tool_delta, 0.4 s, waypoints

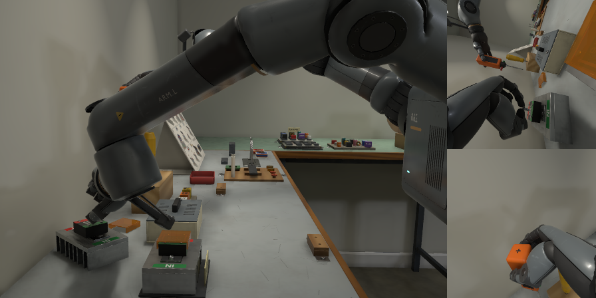R -217 32 923, -58 58 -57, -71 -1 70, 36, tips 17 16 124, 25 68 124, 6 68 124, -15 69 121. L -224 221 690, -63 71 32, -9 35 -93, 0, tips 17 -37 107, 25 -55 109, 6 -44 69, -13 -41 61. Base. Camera 1160, 0 15 99, 100 -1 0

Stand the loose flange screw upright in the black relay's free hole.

R501499499500500500485t504541487i499479493m500487494r499495499 L508501508530505529500t501498499i500502499m500500500r500500500
